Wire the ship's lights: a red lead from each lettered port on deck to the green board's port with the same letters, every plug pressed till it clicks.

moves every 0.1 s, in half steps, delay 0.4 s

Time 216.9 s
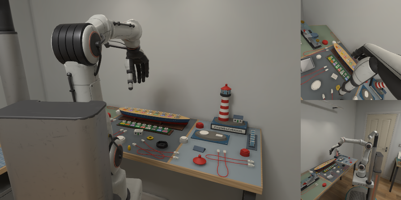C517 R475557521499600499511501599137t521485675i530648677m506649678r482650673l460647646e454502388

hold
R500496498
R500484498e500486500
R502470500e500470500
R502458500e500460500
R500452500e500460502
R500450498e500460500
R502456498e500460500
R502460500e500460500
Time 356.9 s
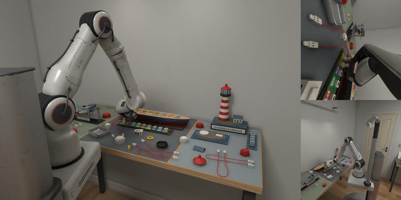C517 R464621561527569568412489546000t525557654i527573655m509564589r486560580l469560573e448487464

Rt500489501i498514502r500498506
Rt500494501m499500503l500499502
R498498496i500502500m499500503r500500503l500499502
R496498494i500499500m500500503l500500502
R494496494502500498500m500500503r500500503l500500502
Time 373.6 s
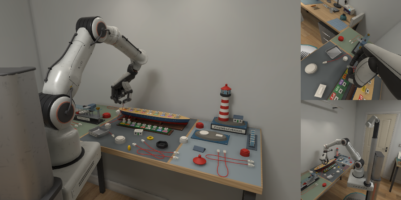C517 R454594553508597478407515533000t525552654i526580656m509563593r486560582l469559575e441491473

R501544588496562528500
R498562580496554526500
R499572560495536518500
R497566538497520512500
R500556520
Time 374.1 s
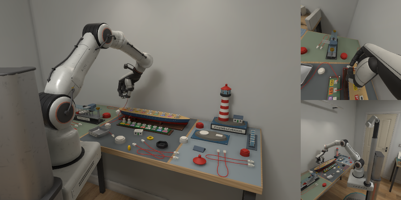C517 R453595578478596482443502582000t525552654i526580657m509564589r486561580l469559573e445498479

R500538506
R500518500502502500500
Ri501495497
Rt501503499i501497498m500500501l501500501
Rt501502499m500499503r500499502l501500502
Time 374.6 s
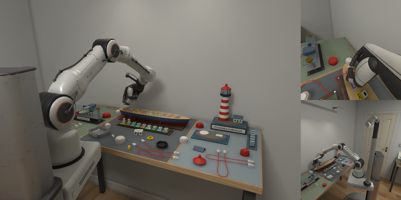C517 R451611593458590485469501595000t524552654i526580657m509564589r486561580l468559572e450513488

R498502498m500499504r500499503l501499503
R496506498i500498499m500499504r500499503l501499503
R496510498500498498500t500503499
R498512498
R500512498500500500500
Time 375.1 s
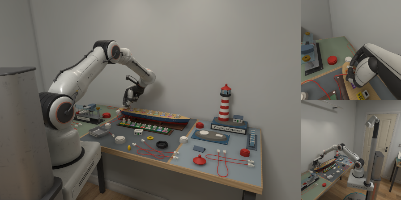C517 R451614594458590486469500595000t525552654i526580657m509564590r486561580l469559573e450514489

R500510498
R500512498i500497499m500500501r500499501
R500516496t500503499m499500500r500499500
R500516496497500508500t500504499i501496498m500501498r500501498l501500499
R500508498494500521500t500505499i501495498m500501497r500501497l500501498
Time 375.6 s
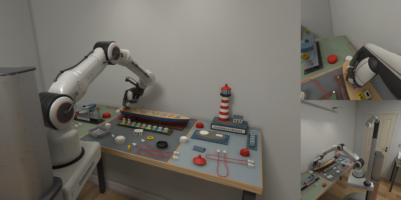C517 R451616594459590486469500595000t525552654i526580657m509562594r486560583l469558576e450515489

R502500498490500529500t500504499m500501497r500501497
R500502498489500535500t500505498l500501498
R500502498490500529500i501494497m500500498r499501498
Rt500506498
hold
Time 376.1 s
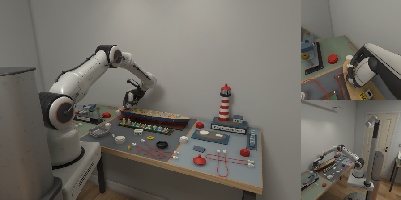C517 R451619594453587484469500595000t525552654i526580657m509563592r486560582l469558575e452520491

hold
Rt500505498i501495498
Rt501509496i502491495m500500502r500500501l501499501
Rt502517492i503484491r500499502l501499502
Rt503525486i505476485r500500501l501500501
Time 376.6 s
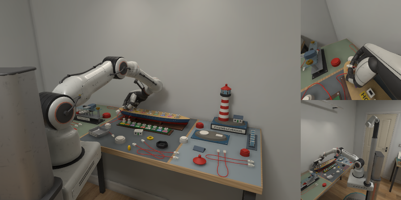C517 R450618593438575479469500595000t525552654i526580657m509564590r485561580l469559573e457532494

Rt502521489i504480488m500500499r500501499l500501499
Rt503520490i504481489m500501498r500501498
R500496498t503522488i504479487r500501498
R500488498t504524487i505477485
R500478498t503521489i504480488m500500499r500501498l501500499
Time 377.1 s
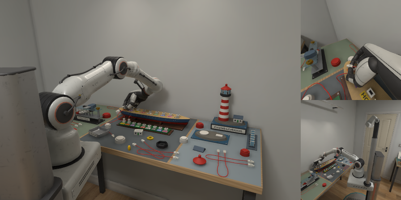C517 R450618593438575479469501595000t525553654i526579656m509563591r485560582l469558574e457532494

R500464498t502516492i503484491m500501497r500501497l500501498
R498454498502500500500t502512495i503487494l500501498
R500440498502504502500t501511496i502489495m500500499r499501499
R502424498498512504500i502489494m500499501r499500501l501499501
R504416498489524513500
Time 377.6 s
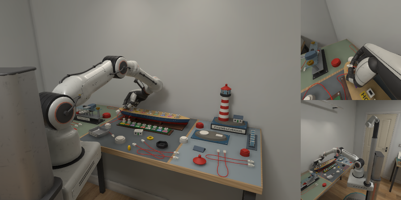C517 R450616593438575479469501595000t524553653i526579656m509564589r486561579l468559572e457530493

R504420498478538526500t502513494i502487493m500500501r500500501
R508438495469544535500m500500501
R506452494467546539500t503515492i503485491
R504464496467544539500t503518491i504482489
R504468496467542539500t503520490i504480488
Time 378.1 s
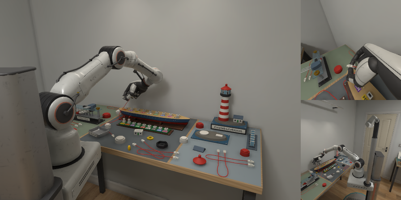C517 R450599594432572484479502598000t524553654i526580657m509564587r485562578l468560571e455518489

R504474494467540539500t504522488i505478486
R499478492467540541500t504524487i505476485
R499480492465538541500
R500482494465536541500
R500484494465538543500t504522489i504479487
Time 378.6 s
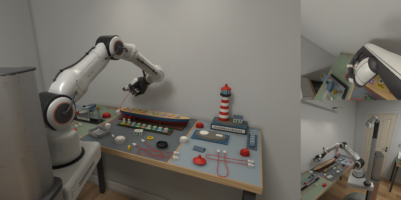C517 R451584594408540501515531594000t524553654i526580656m509564588r485562579l468560572e455508482

R497488492465538543500t504524487i505476485
R497488492467536543500
R496488494467534543500
R494490494467534545500
R494492494467534545500
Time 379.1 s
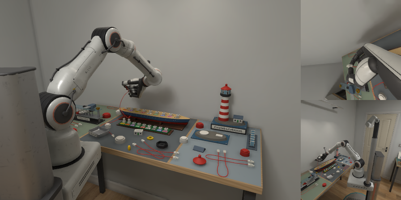C517 R451577594405506530525568569000t524554653i526579656m509564588r485562579l468560572e453500476

R494494494468534547500
R494492496468534547500
R494494496468534547500
R494496496470534546500
R494498496472532548500
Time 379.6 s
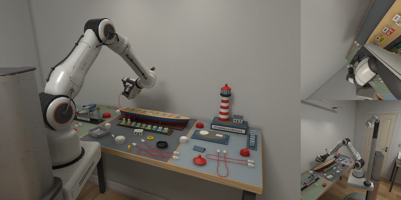C517 R451574595424482563508593536000t524554653i526579656m509564588r485562579l468560572e448492470

R494498496472532550500
R496502498472532550500
R496502498472532550500
R496506500474532552500
R496506500474532552500
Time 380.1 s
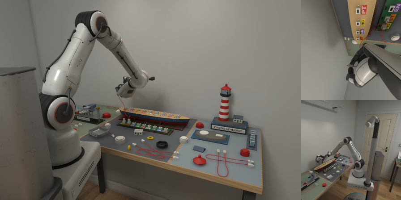C517 R452573596460478589471595511000t524554653i526579656m509564588r485562579l468560572e442486466

R496510500476532552500
R496512500476532552500
R498516502476532554500
R500518502478532554500
R500526502478532554500
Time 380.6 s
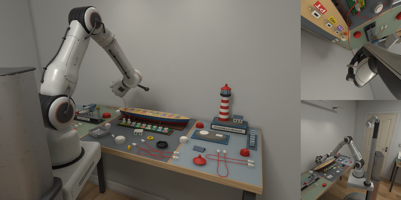C517 R453575597498492600431572505000t524554653i526579656m509564588r485562579l468560572e438483463

R502532502478532554500
R502540502478532552500
R502552504478532552500
R502566504479528546500
R504576502483520533500
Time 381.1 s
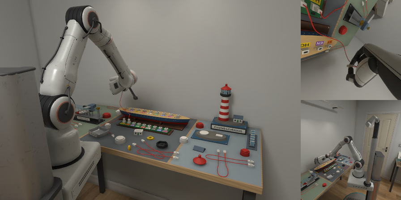C517 R454583597527521594407530520000t524554653i526579656m509564588r485562579l468560572e435482464

R502570498487510519500
R502554498492504507500
R502530498
R500514496498500500500t504523488i505477486
Rt503519491i504481489m500500499r500501499
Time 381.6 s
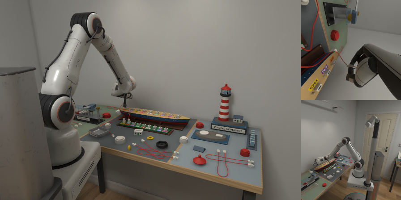C517 R455601598534553578410495543000t524554653i526579656m509564588r485562579l468560572e437488471

Rt503515494i503485492m500501497r500501498l500501499
Rt502511496i502488494m500501498
R500500500502498502500t502511495m500500501r500500499l501500500
R500502500504496504500r500500501
R502506498506496506500
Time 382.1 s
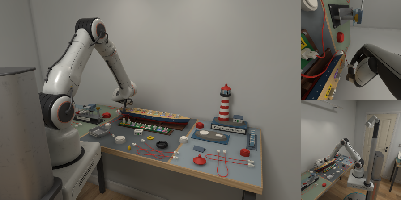C517 R455609598533557575411494545000t524553653i526579657m509564588r486562579l468560572e439492475

R502506498506496506500
R502506498504496506500
R500504500504496506500
R500504500
R500504500
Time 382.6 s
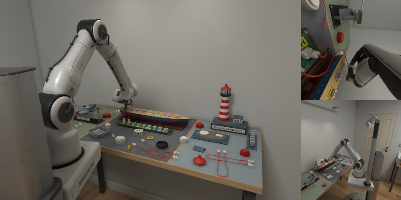C517 R455610598530556577410490543000t524553654i526580657m509565588r486562578l468560571e440493476

R500504498
R500502496
R500502496
R500502498t502513494i503487493m500499501r500499500l501500501
R500504500t502516493i503484491
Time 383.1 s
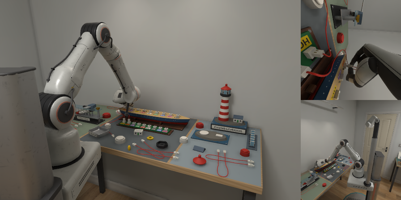C517 R455612598527555579409486540000t524553654i526580657m509565588r486562579l468560571e443496478

R500504498t503518491i504482489
Rt504520489i505480487
Rt505523488i505478486
Rt505525486i506476484
Rt505524487
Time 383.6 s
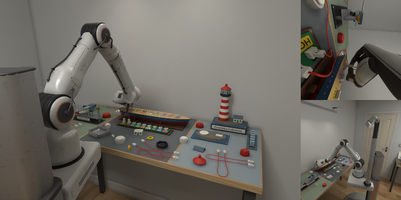C517 R455612598527555579410486540000t523553654i526580657m509564589r486561579l469560572e443496478

hold
hold
R500500496
hold
R502502496
R502504498
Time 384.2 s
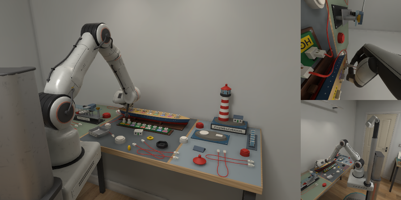C517 R456612598527555579410486540000t523554653i526579656m509564589r486561579l469560572e443496478

R500506498
R500506496
hold
hold
R500506496
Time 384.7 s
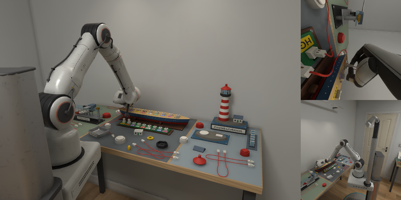C517 R456613598527555579410486540000t523554653i526580656m509564589r486561579l469560572e443496478

R498508496
R498512496
R500512496
R500514496
R500514496
hold
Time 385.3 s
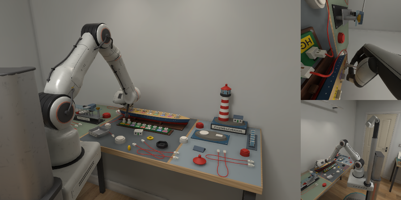C517 R456613598527555579410486540000t523554653i526580656m509564589r486561579l469560572e443497479

hold
R500506496500500502500
R500500496500500504500
R500500496502500504500
R498500496
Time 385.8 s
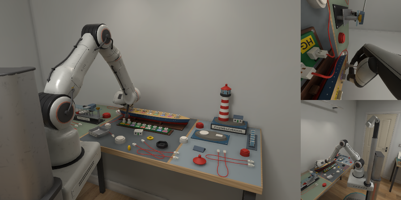C517 R455614598527555579410485540000t521555652i526580656m509564589r486561579l469560572e443497479

hold
R496500498
hold
R496502498
hold
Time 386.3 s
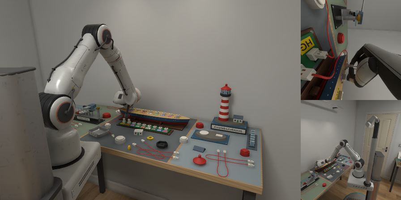C517 R455613598525555580410483540000t522554652i526580656m509564589r486561579l469560572e443497479

R498504498
R498506498
R498508496
hold
R498508498t508523489
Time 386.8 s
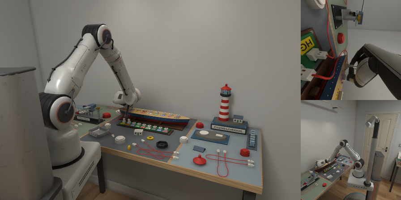C517 R455613598525555580410483540000t522554652i526579656m509564589r486561579l469560572e443497479

hold
R498508496
hold
R500504496500500504500
R500500496503502508500
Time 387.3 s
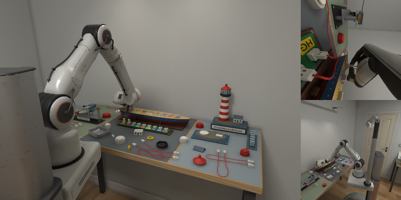C517 R455613598525554580410483540000t521554652i526580656m509564589r486561579l469560572e444498479

hold
R498500498502500502500
R496500498
hold
R494502498
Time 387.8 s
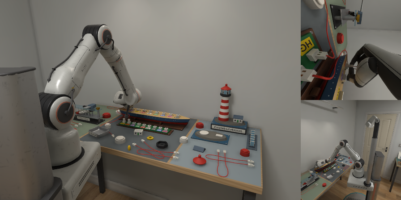C517 R455613598524555580411480541000t522554653i526580656m509564589r486561579l469560572e444498479

hold
hold
R496504498
R496508498
R498510498
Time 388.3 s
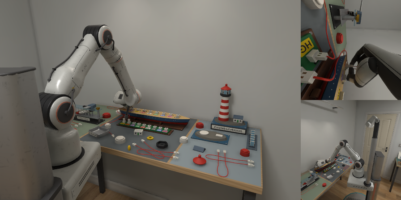C517 R455613598524554580411479541000t522554653i526579656m509564589r486561579l469560572e444498479

hold
hold
R498504498t509523489
R500500498500500502500
R498500498
hold
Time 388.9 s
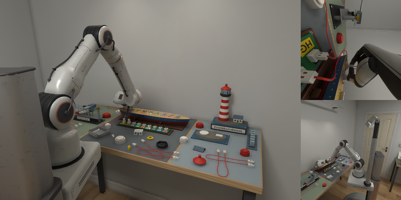C517 R455613598524554581411479541000t522554652i526580656m509564589r486561579l469560572e444499480

R494502498
hold
R494502498
hold
hold
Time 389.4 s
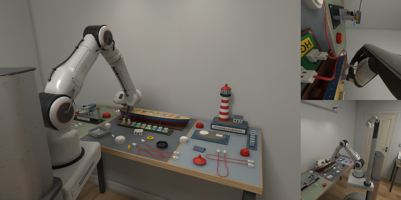C517 R456613598523555580411478541000t523554653i526579656m509564589r486561579l469560572e445498479

R494504498
R496508498
R496510498
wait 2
R498510496500502500500
R498512496
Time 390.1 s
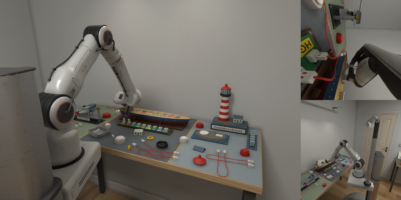C517 R456613598523555580411478541000t522554653i526579656m509564589r486561579l469560572e445499480

R498514496
R498516496
R498518496
R498520496
R498522496t506524488
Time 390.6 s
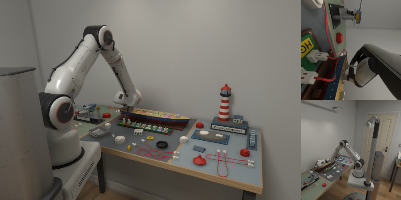C517 R456613598524555580412478541000t522554653i526580656m509564589r486561579l469560572e445499480

R496522494
hold
hold
hold
R500508496t507517493i504481489
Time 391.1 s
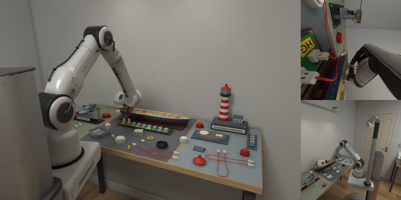C517 R456614599524555580412478541000t521555652i526580656m509564589r486561579l469560572e445499480

R500502498t502506498i501493497
R500500498t500499500i500499500
Rt500499500i500501500
Rt501498499i500501499
R500498498498500500500t501498500i500501499
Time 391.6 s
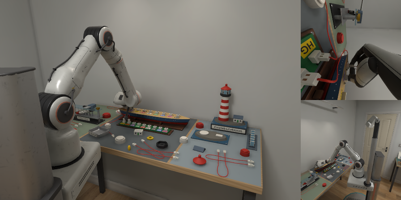C517 R456615599524555580412478541000t519555652i526580657m509564589r486561579l469560572e445499480

R498488496488500499500t501497500i500502499
R496474494480500496500t500497500
R496468494475500494500t500498500i500502500
R497470492473502494500t502499501i499502500m500498507r500499502l500499502
R502482494484502497500t504499502i500502500m500497510r500497509l501497508
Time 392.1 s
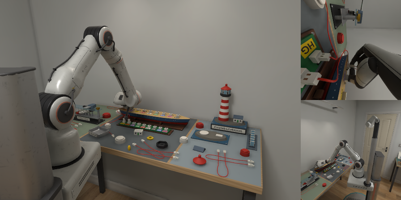C517 R456615598524556580412478542000t518552651i525583657m509564589r486561579l469560572e445499480

Rt504498502i500501500m500498510r500498506l501498505
Rt503498502m500500505r500496506l501498507
R500498500500500500500t502499501m500500503r500497505l501499506
Rm500500503
R498498498m500500503r500500503
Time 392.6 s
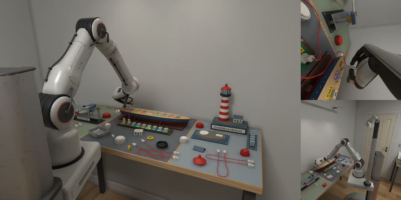C517 R455609597527569567411490545004t521549652i525586656m509561595r486559583l469558575e440491474

Rm500501503r500501502l500499501
Rm500501503r500501502
Rt500505500i500495500r500501502
R498498496
Ri500495500
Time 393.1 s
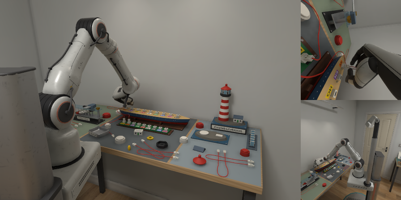C517 R455610597527569567411490545005t524547654i525586656m509561603r486556591l470556584e440492475

Rt500503500i500495500
Ri500495500
Rt500503500i500495500
R500500498t501503500i501495500
R500502498t501502498i501496497m499500500
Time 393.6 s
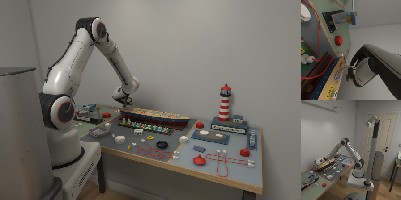C517 R455610596527569567411490545000t524552654i526582657m509561605r486557594l469555584e439491474

R500506498t502509495i502490493m500500496r500501497l501501497
R502506498t502516491i503484489m500499495r500500496l501501496
R502506498t503518490i504483489m500500495r500500496
R502510498t503519491i503481489m500500495r499500496l501501496
R502510498m500500495r499500496
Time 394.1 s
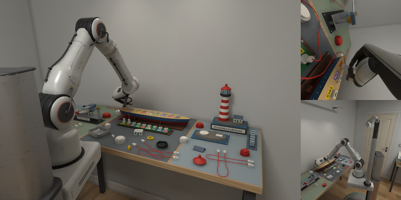C517 R455610597527569567411490545000t524553655i526578658m509561605r486557594l469555584e439491474

R500512496m500500496r500501496l501501497
Rt504518490m500500496r500501496l500501497
Ri503481488m500500496r500501496l500501497
hold
Rm500501497r500501497l500501497
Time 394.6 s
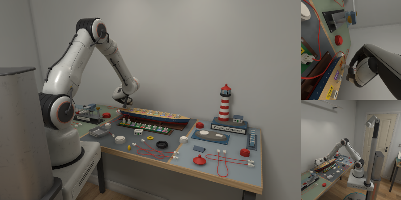C517 R455610597526569567411490545000t523554655i526579658m509561597r486557587l470557578e440492475

hold
R502514496m500502498r499502498l500501498
R500514498
R500516498
R500518498r500502499
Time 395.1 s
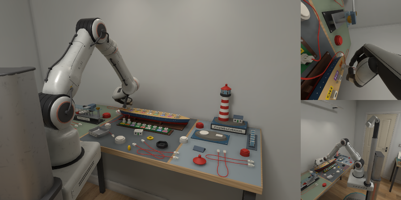C517 R455610597526569567411490545000t524554654i527579658m509562591r486558582l469558574e440492475

R500522498
R500524496
R500526496
hold
hold
